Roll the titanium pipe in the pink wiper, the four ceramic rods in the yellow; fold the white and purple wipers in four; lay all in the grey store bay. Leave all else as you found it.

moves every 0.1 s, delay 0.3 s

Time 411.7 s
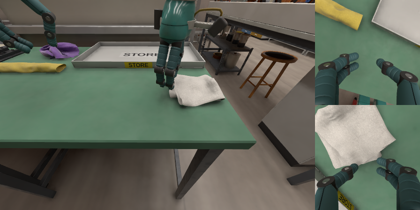C543 R509534315497600502459501409038t500472646i512527647m488527646e574446288 L429516323500599517594495534037t500527645i512474647m488474647e382442260 E500543

R500502500500499500500
R499504500500497500500
R498506499500495500500
R499507500500495500500
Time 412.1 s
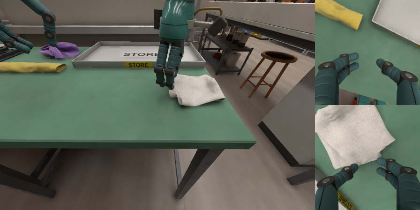C543 R509534315498600502460501409038t500472646i512527647m488527646e574446288 L429516323500599517594495534037t500527645i512474647m488474647e381442260 E500543

R500507500500496500500
R500507500
R500506500500499500500
R500504500
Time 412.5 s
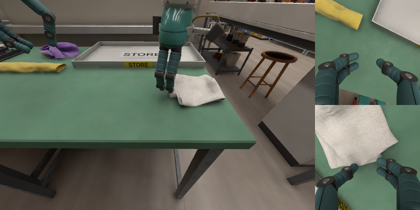C543 R509537315497600502465501406038t500472646i512527647m488527646e574447288 L429516323500599517594495534037t500527645i512474647m488474647e382442260 E500543

R500502500
hold
hold
hold
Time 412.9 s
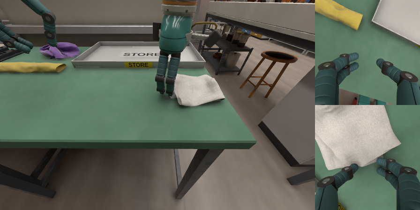C543 R509539315497600502467501406038t500472646i512527647m488527646e573449288 L429516323500599517594495534037t500527645i512474647m488474647e381442260 E500543

R500501500
hold
R500502500
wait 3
Rt500491500i500509500m500509500
R500502501t500481499i500520499m500516500
R501501502t500479499i500520499m500515500
R501501503t500482499i500518499
R501501503t500491499i500512499
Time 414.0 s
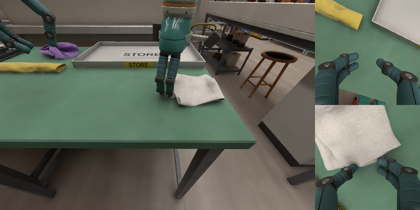C543 R509539315497600501467500406045t500468646i512530647m488531647e573450288 L429516323500599517594495534037t500527645i512474647m488474647e382442260 E500543

R501501503t500502500i500507500
R501501503t500507501i500496501m500497500
R501501503t500514501i500487501m500491500
R501501504t500519499i500481500m500485499
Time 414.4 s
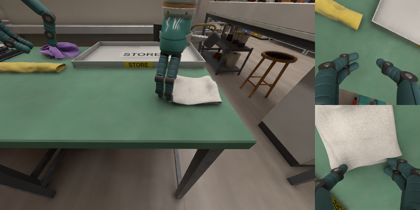C543 R509539316497600501467500406080t500449645i512549645m488543646e573450288 L429516323500599517594495534037t500527645i512474647m488474647e381442260 E500543

R502502504t500519498i500481499m500485498
R502502503i500486499
R501501503i500490499m500492499
R501501503t500502500i500494500m500495500
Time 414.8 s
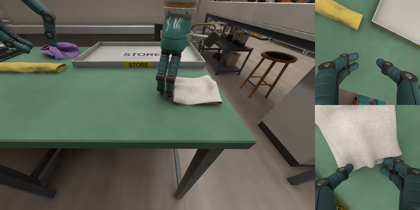C543 R509539318497600501467500406054t500465645i512538646m488533646e573450289 L429516323500599517594495534037t500527645i512474647m488474647e381442260 E500543

Rt500500501i500497501m500497501
R500501501t500499501
hold
hold
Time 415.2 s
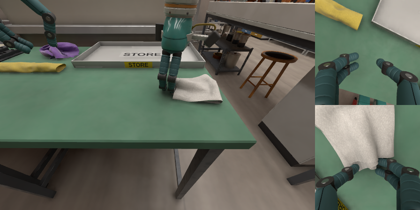C543 R510540319497600501467500406033t500474644i512526645m488523645e573451289 L429516323500599517594495534037t500527645i512474647m488474647e381442260 E500543

Rt500498501m500500501
Ri500500501
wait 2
R500496500
R500492501
R498485501
R497480500t500493500i500508500m500511500
R495479500t500484500i500516500m500519500
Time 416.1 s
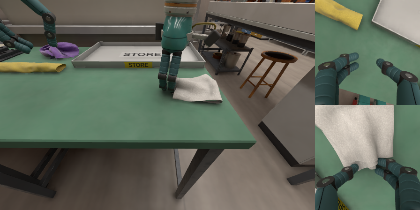C543 R510539319498600501467500406035t500472645i512526646m488523647e573451289 L429516323500599517594495534037t500527645i512474647m488474647e381442260 E500543

R492481500i500516500m500519500
R488482500m500512500
R487485500t500496500
R488489500
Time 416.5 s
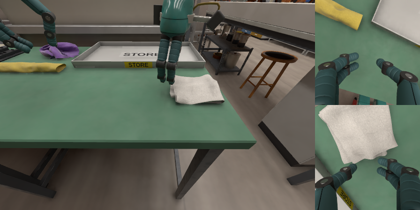C543 R509531319497600502467501406049t500466645i512532647m488531647e574447288 L429516323500599517594495534037t500527645i512474647m488474647e381442260 E500543

R491493500e492494500
R496497500
R499499500
hold
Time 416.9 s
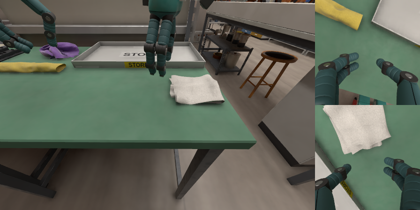C543 R503525319497600502467501406069t500456645i512543646m488543647e570444288 L429516323500599517594495534037t500527645i512474647m488474647e382442260 E500543

hold
R502501499t500509500i500491500m500492500
R505503498501500501500t500512500i500488500m500488500
R508506497501499502500t500511500i500488500m500488500
R509507496500499502500t500508499i500494499m500494499
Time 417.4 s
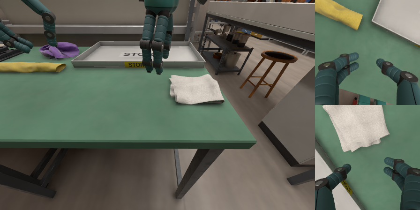C543 R502524319497600502467501406070t500456645i512543646m488543647e569443288 L429516323500599517594495534037t500527645i512474647m488474647e381442260 E500543

R509508496500500502500t500502500i500498500m500497500
R509509496501500502500t500508499i500494499m500493499
R508510496501499502500t500516496i500487498m500486497
R506510498501499502500t500499500i500500501m500501500
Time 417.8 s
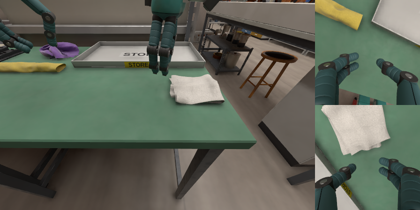C543 R505526317495600502468501405046t500468645i512531646m488531647e573443287 L429516323500599517594495534037t500527645i512474647m488474647e381442260 E500543

R504511498500500502500i500504501m500505501
R503512499500500502500
R502512499t500496501
R500512500m500501500
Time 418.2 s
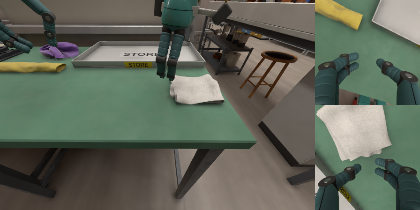C543 R508530316492600504468501405027t500479643i512523645m488523645e578445287 L429516323500599517594495534037t500527645i512474647m488474647e381442260 E500543

R500512500
R500512500e497504501
R500510500
R499506500
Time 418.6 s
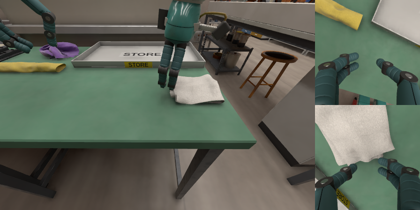C543 R509535316490599504468500405043t500469645i512530646m488530647e579449287 L429516323500599517594495534037t500527645i512474647m488474647e381442260 E500543

R500503500
hold
hold
hold
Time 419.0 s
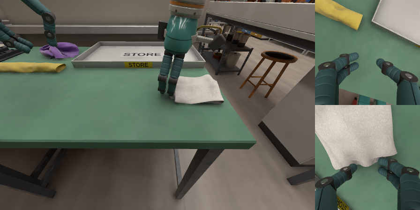C543 R509539316490599504468500405044t500469645i512530646m488530647e578450287 L429516323500599517594495534037t500527645i512474647m488474647e381442260 E500543

hold
Rt500479500
Rt500476500
Rt500478500
Rt500486500
Rt500491500
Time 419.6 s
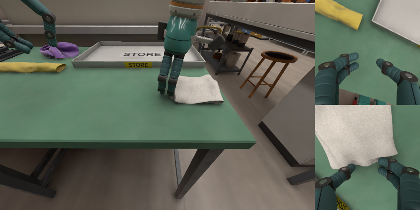C543 R509539316490599504468500405053t500460646i512530646m488530647e578451288 L429516323500599517594495534037t500527645i512474647m488474647e382442260 E500543

hold
hold
hold
hold
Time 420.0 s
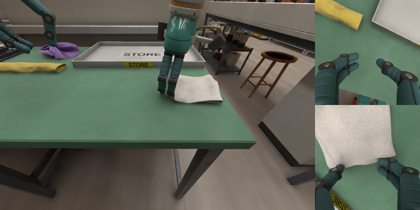C543 R509539316490599504468500405072t500441646i512530646m488530647e578451288 L429516323500599517594495534037t500527645i512474647m488474647e382442260 E500543

R500502500499500500500
R500502500498500501500
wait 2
R500502500
hold
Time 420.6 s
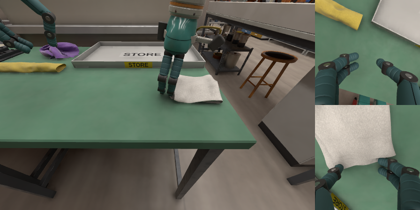C543 R509539316490599502468499405073t500439646i512529646m488530647e578451288 L429516323500599517594495534037t500527645i512474647m488474647e381442260 E500543

hold
Ri500519500
Ri500522501
Ri500522500
Ri500522499
Ri500522497
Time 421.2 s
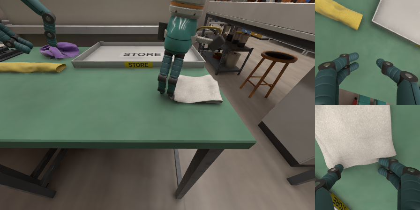C543 R509539316489599502468498405078t500439646i512539646m488530647e578451288 L429516323500599517594495534037t500527645i512474647m488474647e381442260 E500543

Ri500522496
Ri500511498
Ri500497501
Ri500491502
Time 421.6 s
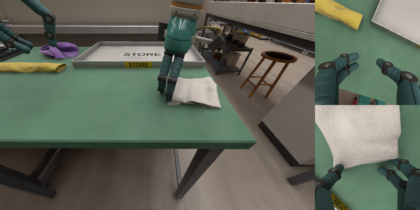C543 R509539316489599502468499405085t500440646i512555646m488530647e578451288 L429516323500599517594495534037t500527645i512474647m488474647e381442260 E500543

hold
R501501500i500494501
Ri500493501
Ri500490500
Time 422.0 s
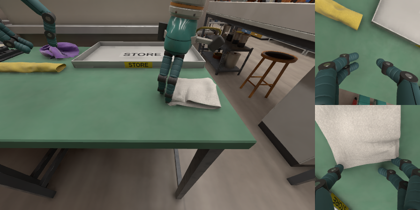C543 R509539316489599502468499405086t500440646i512556646m488530647e578451288 L429516323500599517594495534037t500527645i512474647m488474647e381442260 E500543

R500500500i500489500
R498494500i500489500
R495486500i500496500
R491477500501499499500i500504500
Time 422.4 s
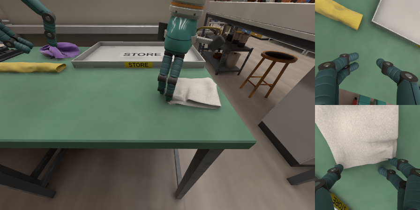C543 R509539316489599502468498405084t500439646i512549646m488530647e578451288 L429516323500599517594495534037t500527645i512474647m488474647e382442260 E500543

R488472500501499498500i500508500
R489475499502499497500e489482499
R495488499501499498500e494489499
R499497500i500502500
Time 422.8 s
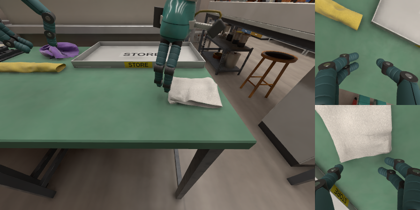C543 R506532316490599503469500405081t500439646i512545647m488530647e577448287 L429516323500599517594495534037t500527645i512474647m488474647e381442260 E500543

hold
hold
hold
B501503500
